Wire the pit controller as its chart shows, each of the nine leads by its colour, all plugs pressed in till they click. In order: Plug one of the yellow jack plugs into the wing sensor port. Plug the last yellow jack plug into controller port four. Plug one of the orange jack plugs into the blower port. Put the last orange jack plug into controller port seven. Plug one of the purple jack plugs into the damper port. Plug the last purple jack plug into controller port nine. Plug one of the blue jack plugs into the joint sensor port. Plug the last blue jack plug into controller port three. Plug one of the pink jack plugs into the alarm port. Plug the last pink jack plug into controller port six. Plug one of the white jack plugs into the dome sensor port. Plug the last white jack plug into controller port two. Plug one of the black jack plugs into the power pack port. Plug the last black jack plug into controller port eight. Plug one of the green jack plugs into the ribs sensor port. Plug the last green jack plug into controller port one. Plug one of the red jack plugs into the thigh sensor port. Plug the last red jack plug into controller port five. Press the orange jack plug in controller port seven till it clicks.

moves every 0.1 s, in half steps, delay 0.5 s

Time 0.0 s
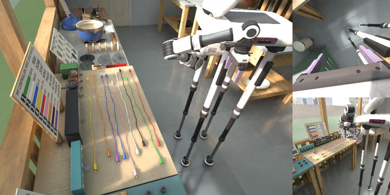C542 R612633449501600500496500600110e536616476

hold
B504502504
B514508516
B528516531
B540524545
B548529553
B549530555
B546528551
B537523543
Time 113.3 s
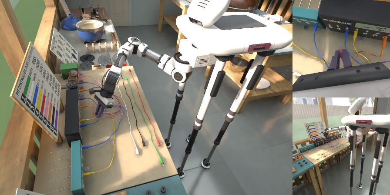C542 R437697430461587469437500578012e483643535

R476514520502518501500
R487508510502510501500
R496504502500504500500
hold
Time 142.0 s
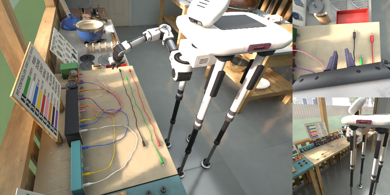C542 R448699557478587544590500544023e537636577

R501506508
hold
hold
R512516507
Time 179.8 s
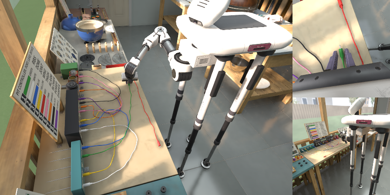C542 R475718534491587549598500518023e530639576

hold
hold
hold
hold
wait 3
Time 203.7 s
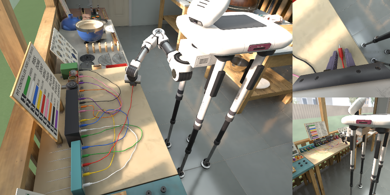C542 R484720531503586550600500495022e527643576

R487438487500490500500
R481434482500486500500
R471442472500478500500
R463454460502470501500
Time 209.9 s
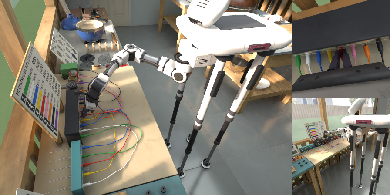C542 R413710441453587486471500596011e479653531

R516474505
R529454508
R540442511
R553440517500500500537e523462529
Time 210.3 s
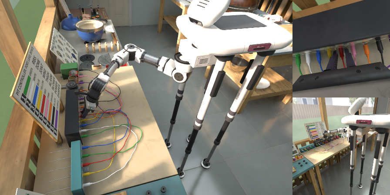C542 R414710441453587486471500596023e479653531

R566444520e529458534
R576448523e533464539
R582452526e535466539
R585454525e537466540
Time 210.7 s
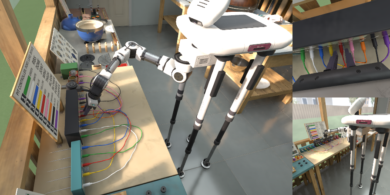C542 R418703442453587486471500596023e481649533

R588456525e538468536
R585456525e538472536
R579460526e538476533
R568466521e533478526
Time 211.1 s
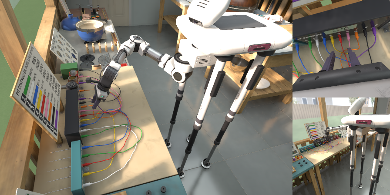C542 R430693446453587486471500596040e486641540

R554474516
R534484509
R515494504
hold
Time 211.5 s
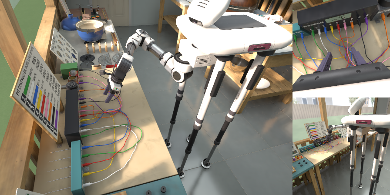C542 R450682452453587486471500596060e494635548

hold
hold
hold
R476510504500500500463
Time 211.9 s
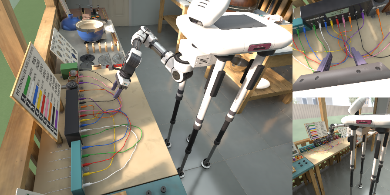C542 R460677455453587486471500596060e500631552

R451520507
R428532509
R414538510e484528495
R406542511e482528493
R405542513e479532491
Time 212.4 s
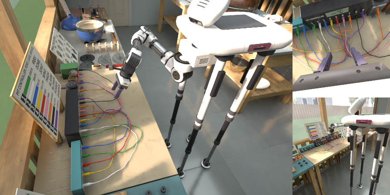C542 R459677455453587486471500596060e500631552

R403542512500500503500e476536488
R403544512e476536485
R409544511e477534484
R417542510499500502500e478532482
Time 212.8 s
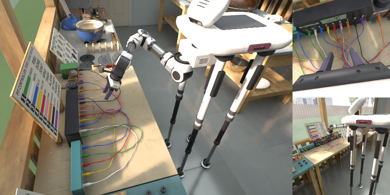C542 R444684457454587486471500596043e497637552

R437542505e483530486
R456544500e486528489
R473544496e489524491
R481542495
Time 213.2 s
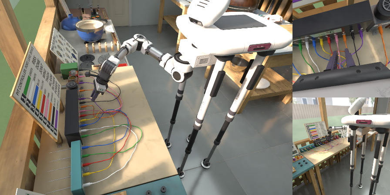C542 R424693459453587486471499596023e492644549

R490538497
R497532497
R501518498499500502500
R500506500
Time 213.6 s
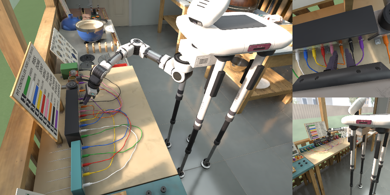C542 R412703460453587486471500596023e488650545

hold
hold
R500500500500500500477
hold
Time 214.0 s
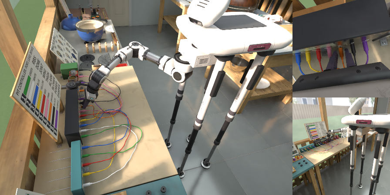C542 R410710460452587486471500596023e486654544

hold
hold
hold
hold
hold
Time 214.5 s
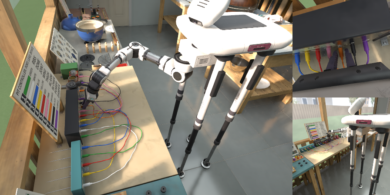C542 R410710460452586485471500596023e486655544

R494500498
R488500496
R479500494
R475502493
hold
R484500495
hold
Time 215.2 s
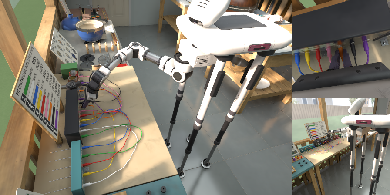C542 R410710460452587486471500596012e486655544

hold
R494500498500500503500
R502500501499500502500
R504500501
R504500501500498500500
hold
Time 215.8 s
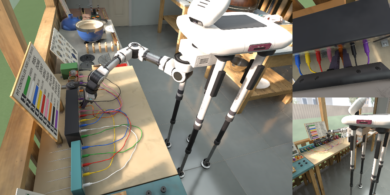C542 R408710459454588486471500596012e485655542

hold
R504500501501500498511
Re502494501
hold
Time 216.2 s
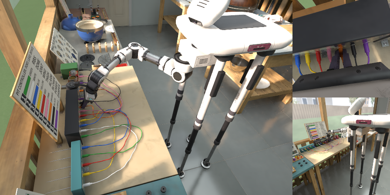C542 R408710459453587486471500596012e485656543

hold
hold
hold
hold
hold
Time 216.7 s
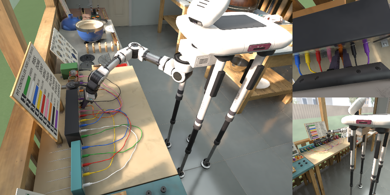C542 R408710459453587486471499596012e485655543

R500496500
R510482503
R521464506
R534448512e521464522
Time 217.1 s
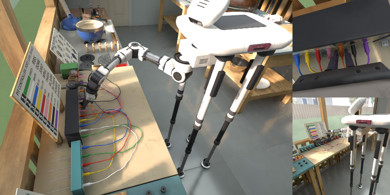C542 R409710459453587486471499596023e486655543

R546440514500500500537
R560440518
R573446521
R581450524e546470545
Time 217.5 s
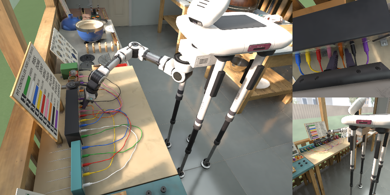C542 R410709459454587486471499596023e486654543

R585454525e550466543
R585456525e553468543
R585456525e553474540
R582458526e552478537
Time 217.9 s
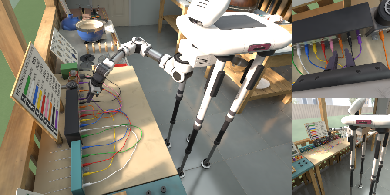C542 R419697462453587486471499596023e491647549

R578460525e550480533
R562470519e541486526
R544478512e529488515
R522490505
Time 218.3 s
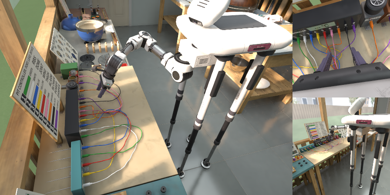C542 R436687468453587486471499596060e501641558

hold
R500500500
hold
hold
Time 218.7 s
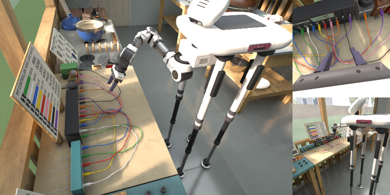C542 R452679473453587486471499596060e511636565

hold
hold
hold
hold
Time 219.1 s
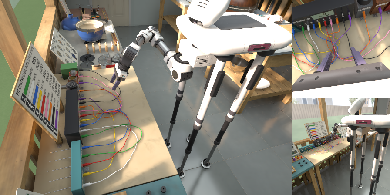C542 R455678473454587486471499596060e513636566

hold
hold
hold
hold
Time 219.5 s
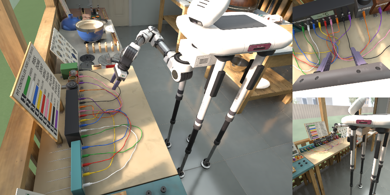C542 R455678473454588486471500596060e513636566

hold
hold
hold
hold
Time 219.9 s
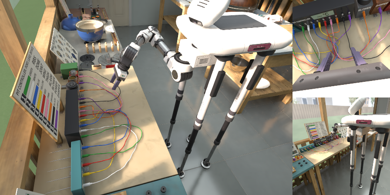C542 R455678473454588486471500596060e513636566

done
